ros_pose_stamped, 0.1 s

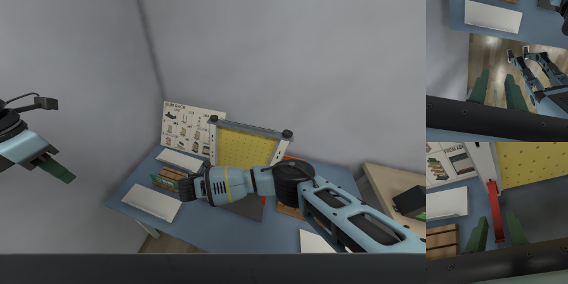R 490 30 125, 65 -24 -73, -35 -94 0, 32. L 305 342 433, 1 -8 -100, -40 -91 7, 28. Base. Head 0 43. Camera 121 0 708, 73 0 -69, 0 -100 0
right_pose: {position: {x: 0.4901, y: 0.0298, z: 0.1250}, orientation: {x: 0.914, y: -0.165, z: 0.365, w: 0.064}}
right_gripper: {position: 0.0319}
left_pose: {position: {x: 0.3048, y: 0.3415, z: 0.4327}, orientation: {x: 0.978, y: -0.204, z: 0.015, w: 0.040}}
left_gripper: {position: 0.0278}
base: {forward: 0.0000, left: 0.0000, turn_left: 0.000}
head: {pan: -0.001, tilt: 0.758}

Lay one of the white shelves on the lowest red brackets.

right_pose: {position: {x: 0.4881, y: 0.0308, z: 0.1320}, orientation: {x: 0.915, y: -0.165, z: 0.363, w: 0.063}}
left_pose: {position: {x: 0.3058, y: 0.3416, z: 0.4277}, orientation: {x: 0.981, y: -0.191, z: 0.017, w: 0.044}}
base: {forward: 0.0001, left: -0.0001, turn_left: 0.000}
